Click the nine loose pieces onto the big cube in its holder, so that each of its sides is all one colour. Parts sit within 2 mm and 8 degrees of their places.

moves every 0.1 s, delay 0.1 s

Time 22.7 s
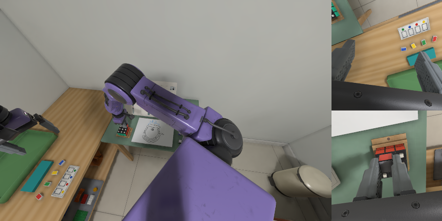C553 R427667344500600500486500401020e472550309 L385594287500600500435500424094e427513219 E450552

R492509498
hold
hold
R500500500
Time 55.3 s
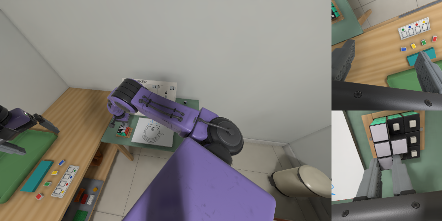C553 R426676351500600500401500514020e470562312 L385594288500600500435500424094e426513219 E450552

hold
R500501501500500500516
hold
hold
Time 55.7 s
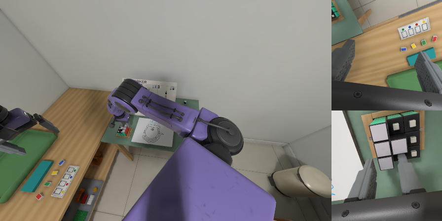C553 R426677351500600500401500514036e471562312 L385594288500600500435500424094e427513219 E450552

hold
R501493499
R502481500
R515473502
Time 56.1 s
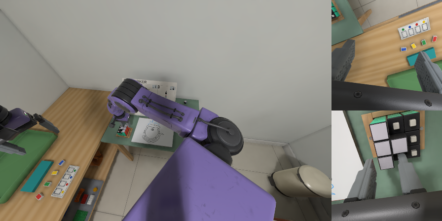C553 R427675351500600500401500514036e471560311 L385594288500600500435500424094e427513219 E450552

R536472507500501500500
R557481510
R570492512500502500500
R575502513
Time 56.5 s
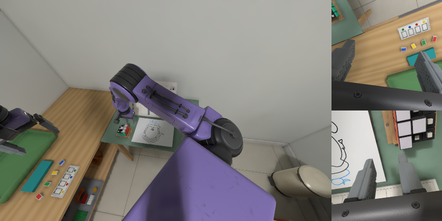C553 R439668353500600500401500515036e474550313 L385594288500600500435500424094e427513219 E450552

R577507514500502499500
R577508514500502499500
R577508513
R577508513500502500500
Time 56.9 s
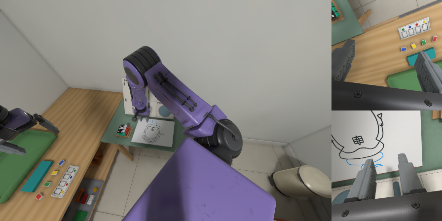C553 R464670357500600501402500517036e483542321 L385594287500600500435500424094e427513219 E450552

R578509513500503500500
R577509513
R577509513499502499500
R577509514500502499500
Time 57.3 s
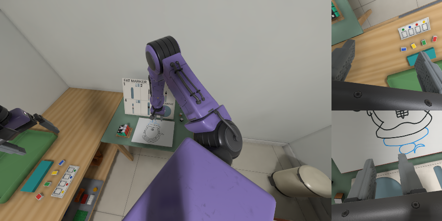C553 R492673363499600500402499520036e501539335 L385594287500600500435500424094e426513219 E450552

R577509513500502499500
R577508515500503500503
R576508517
R572508525500503499505
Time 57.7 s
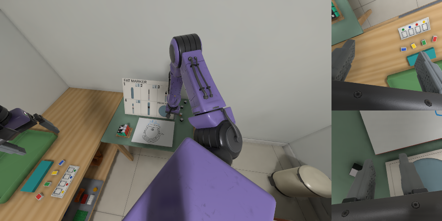C553 R518676368499600500403499523039e521540343 L385594288500600500435500424094e427513219 E450552

R565508536500503499500
R551507551500503499500
R534504563500503500500
R518505569500503500500
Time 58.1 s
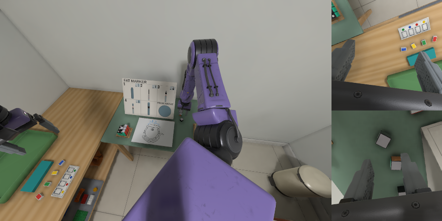C553 R535678379500600500403500525044e532544346 L385594288500600500435500424094e426513219 E450552

R507507569501503500500
R501513559
R499519543
R498519526501501500500
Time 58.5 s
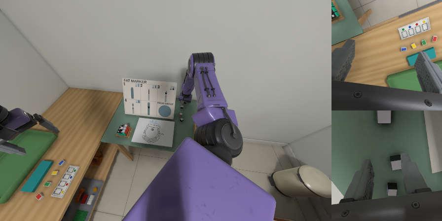C553 R538682402500600500404500528044e534561350 L385594287500600500435500424094e427513219 E450552

R499513512
hold
hold
hold
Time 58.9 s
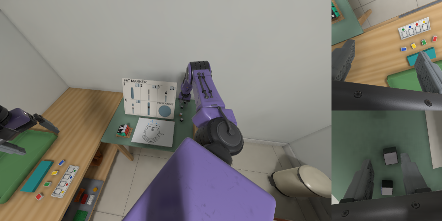C553 R538685406500600500404500529044e534566351 L385594287500600500435500424094e426513219 E450552

R499500500
R499501500
R499506500
R499511500
R499511500
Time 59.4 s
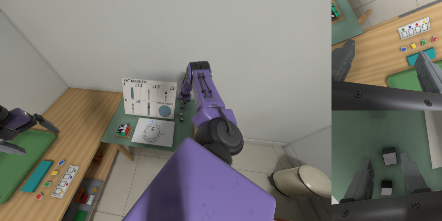C553 R538686406500600500404500529044e534568351 L385594287500600500435500424094e426513219 E450552

hold
hold
hold
hold
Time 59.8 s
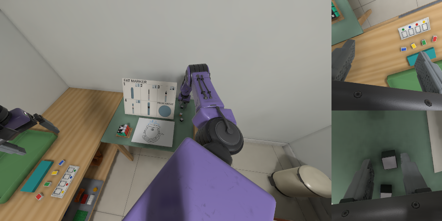C553 R538688406500600500404500529044e534569351 L385594288500600500435500424094e426513219 E450552

hold
hold
R500500499
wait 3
R500500500500500500460
R500500500500500500460
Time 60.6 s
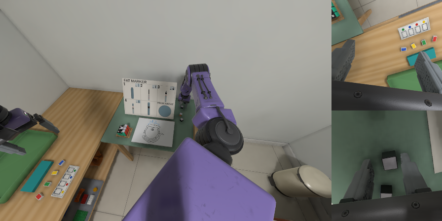C553 R538688405500600500404500529026e534569351 L385594288500600500435500424094e426513219 E450552

R500500500500500500474
hold
R500498499
R500488496
R499476490500499500500
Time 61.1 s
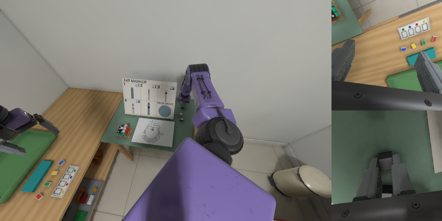C553 R538688405500600500404500529020e534569351 L385594287500600500435500424094e426513219 E450552

R499470472500496500500
R498471452499492499500
R495479435499488499500
R489486428499485499500
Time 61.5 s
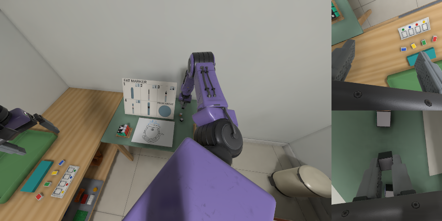C553 R537679393500600501402500522020e534552349 L385594287500600500435500424094e426513219 E450552

R476491429499482500500
R463492434499478500500
R449492443500475500500
R440492451500474500500
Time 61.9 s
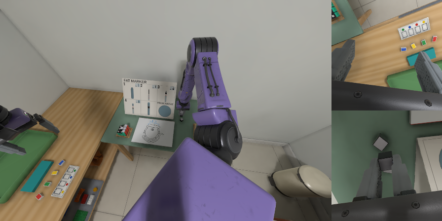C553 R526676371500600501400500499020e528541345 L385594287500600500435500424094e426513219 E450552

R433492459500473500500
R430492465499473500500
R428492471499473500500
R426491475499473500500
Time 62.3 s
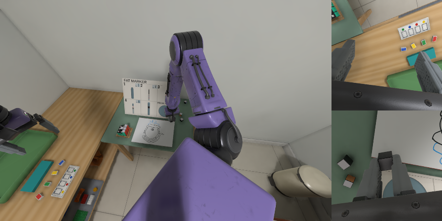C553 R504673359500600501405501468020e511537339 L385594288500600500435500424094e427513219 E450552

R425491479500473500500
R423492483500473500500
R422492487500473501500
R422492489499473501500
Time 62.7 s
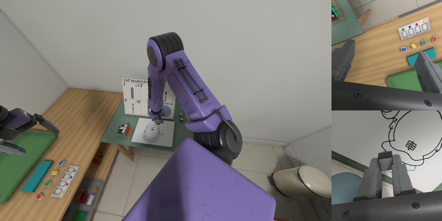C553 R479670353501600501420501441020e496536330 L385594288500600500435500424094e427513219 E450552

R423492490499473501500
R423491491500474500500
R422491491500474500500
R422491491500474501500
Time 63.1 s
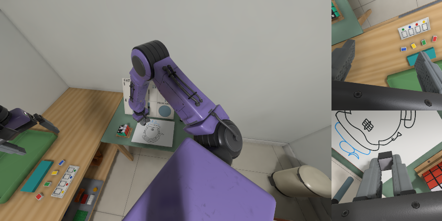C553 R453667350501600500441500419020e486540323 L385594287500600500435500424094e426513219 E450552

R422492490500474501500
R423493491500474501500
R426496491500475501500
R433501492500477501500
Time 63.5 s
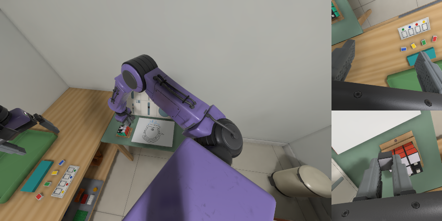C553 R427665347501600500468500405020e479550320 L385594288500600500435500424094e427513219 E450552

R449509494500482501500
R466516496501488501500
R482515499
hold
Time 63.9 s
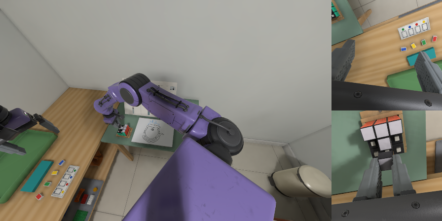C553 R413669345500600500484500401020e474563318 L385594288500600500435500424094e427513219 E450552

R498503500500499500500
hold
hold
hold
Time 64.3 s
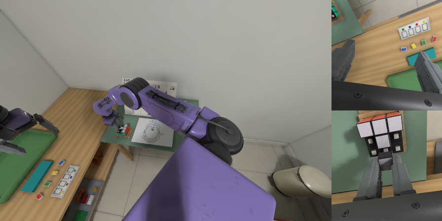C553 R413670345500600500485500401020e474564318 L385594288500600500435500424094e427513219 E450552

R501506501
R502512501
R503515500
R502514500
R501511499
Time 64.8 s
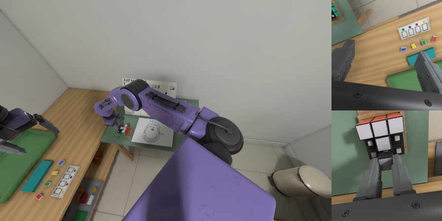C553 R413673345500600500485500401020e474567318 L385594288500600500435500424094e427513219 E450552

R501508499
R501507500
R501506501
R500508501
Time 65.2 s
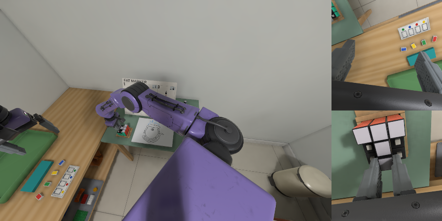C553 R413676345500600500485500401020e473570318 L385594288500600500435500424094e426513219 E450552

R500509500
R500512500
R500514500
R500515500
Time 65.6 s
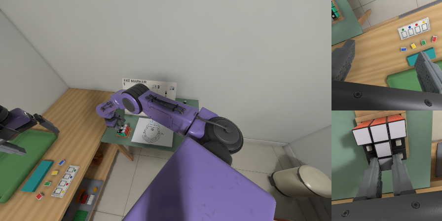C552 R413677346500600501485501401020e473571318 L385594288500600500435500424094e426513220 E450552

R500513500
R500508500
R500503500
R500502500
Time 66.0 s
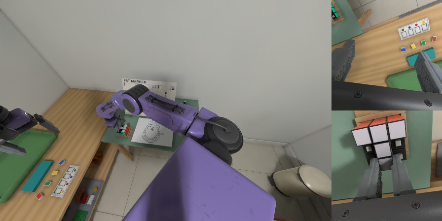C552 R412677346500600500485500401020e472571319 L385594288500600500435500424094e426513220 E450552

hold
hold
hold
hold
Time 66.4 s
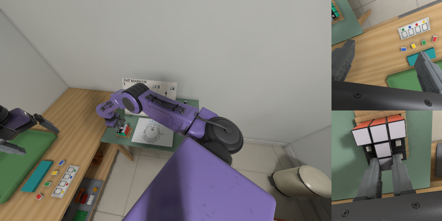C553 R413677346500600500485500401020e473570318 L385594288500600500435500424094e426513219 E450552

hold
R500502500500500500516
hold
hold
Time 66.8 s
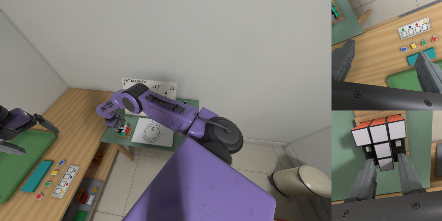C553 R413677345500600500485500401036e473570318 L385594288500600500435500424094e427513219 E450552

hold
R501492500
R502480500
R514472504500501500500
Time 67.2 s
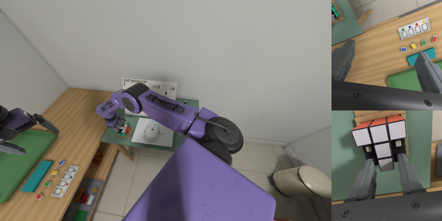C553 R414675345500600500485500401036e474568318 L385594288500600500435500424094e427513219 E450552

R535472508500502500500
R556481512500504500500
R569492513500504500500
R575501514500505500500
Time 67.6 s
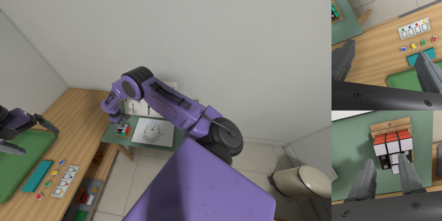C553 R428668349499600500482500402036e479552322 L385594288500600500435500424094e427513219 E450552

R577506515500505500500
R577507515499505499500
R576508515499505499500
R577508515500505499500
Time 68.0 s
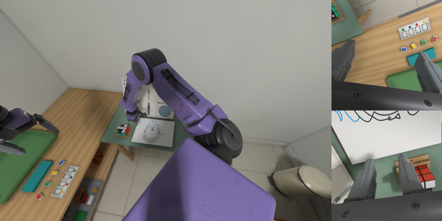C553 R454670354499600500476500403036e490543329 L385594288500600500435500424094e427513219 E450552

R577509515500505500500
R577508515500505500500
R576508515500505500500
R576508515500505499500
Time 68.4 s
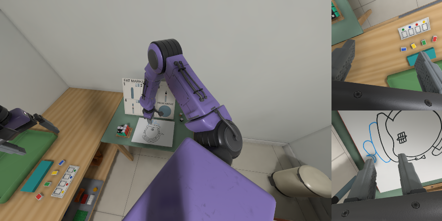C553 R476672358499600500472500404036e499540334 L385594288500600500435500424094e426513219 E450552

R576509516500505499500
R577509516500505499500
R576508517500505499500
R575508520500506500500
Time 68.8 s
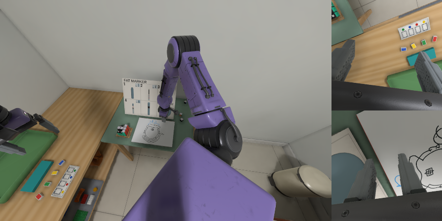C553 R504675364500600500466500406036e518540343 L385594288500600500435500424094e427513219 E450552

R573507525500506500500
R567508534500507500500
R556509544500507499500
R541514543500506499500
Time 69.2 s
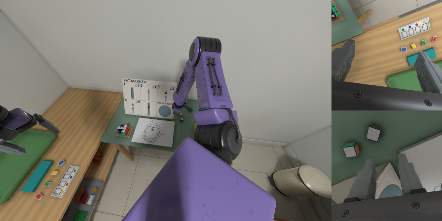C553 R526678375499600500459500409036e537545347 L385594288500600500435500424094e426513219 E450552

R525521533
R513521520
R505514509
R501506503501501500500
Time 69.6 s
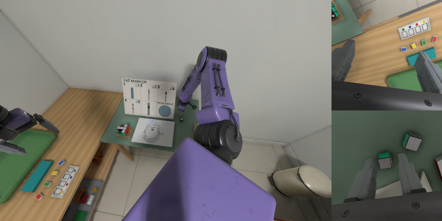C553 R533684383500600499456500410036e543552348 L385594287500600500435500424094e426513219 E450552

hold
hold
hold
R499507500
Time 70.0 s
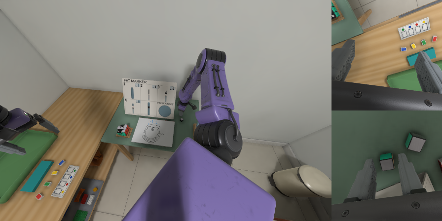C553 R533685384500600500455500411036e543554349 L385594288500600500435500424094e426513219 E450552

R499513501
R499513500
hold
hold
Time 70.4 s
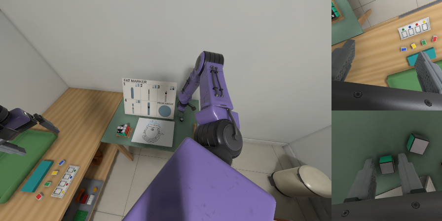C553 R533688383500600500455500411036e542557349 L385594287500600500435500424094e427513219 E450552

R500500500
hold
hold
R500500500500500500464
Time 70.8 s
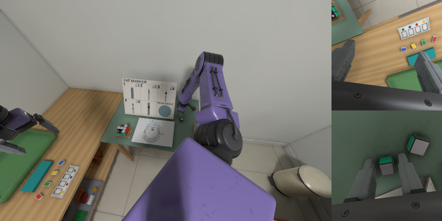C553 R533688384500600500455500411036e542557350 L385594288500600500435500424094e426513219 E450552

hold
hold
hold
R499493498
R497481496
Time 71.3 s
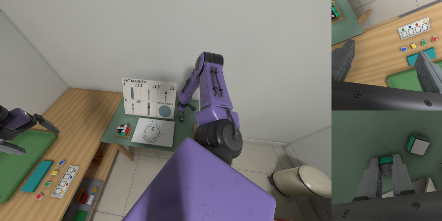C553 R533688384500600500455500411020e542557350 L385594288500600500435500424094e426513219 E450552

R490472485
R479469468
R466473454
R454480448
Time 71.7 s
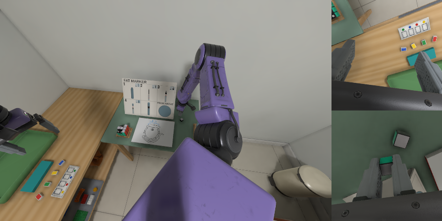C553 R527679375500600501455501411020e536545347 L385594287500600500435500424094e426513219 E450552

R444486452
R435489462
R428490471499501500500
R425490478499504500500
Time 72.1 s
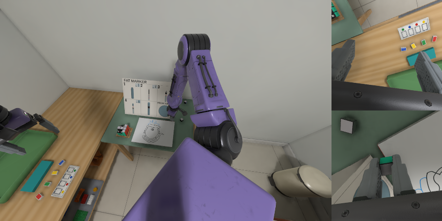C553 R507675362500600501455501411020e517539342 L385594288500600500435500424094e427513219 E450552

R423490481499510501500
R423490482500516501500
R422490481500522501500
R423490481500527500500
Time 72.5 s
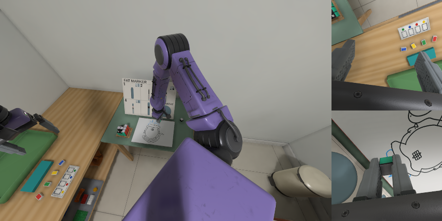C553 R485672357500600500444501417020e504538336 L385594288500600500435500424094e427513219 E450552

R423490480500531500500
R423490479500534501500
R423491478500535501500
R424491478500536501500
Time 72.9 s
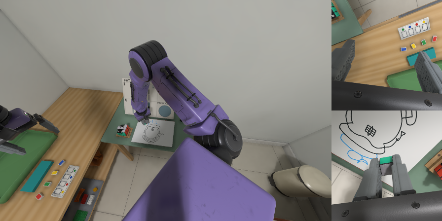C553 R459668351501600501419501442020e487539323 L385594288500600500435500424094e427513219 E450552

R424491478499537501500
R423491478500537501500e471522468
R425494478500536501500e477527478
R429497480500534501500e482532488
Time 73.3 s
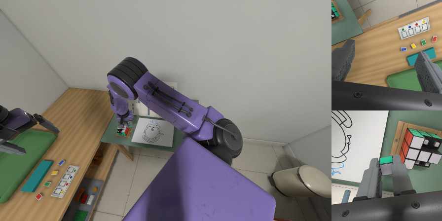C553 R431665343501600500401501485020e473547309 L385594288500600500435500424094e427513219 E450552

R441505484500529501500e487535495
R458513489500521501500e491535501
R475516493500513501500e496528505
hold
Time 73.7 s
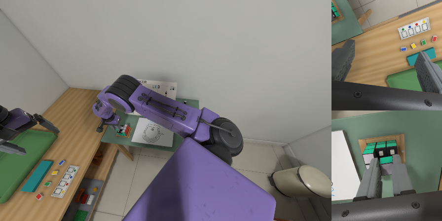C553 R415668338501600500401501511020e470555307 L385594288500600500435500424094e427513219 E450552

R496505500
hold
hold
hold
hold
